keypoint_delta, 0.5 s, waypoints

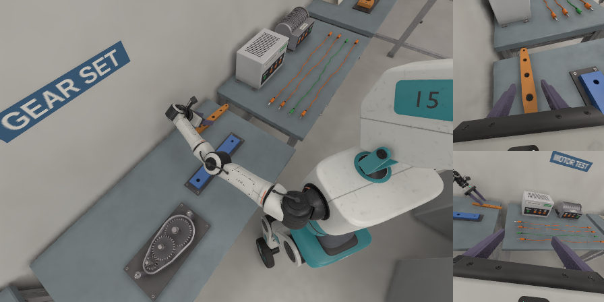R 585 559 593, -54 54 65, 73 -8 67, 128. L -117 873 698, 43 76 48, 75 0 -67, 68. Base. Camera 922, -1 87 50, 100 1 0

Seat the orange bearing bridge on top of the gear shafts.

R500500500 L519530524499502501498501500 B500500500
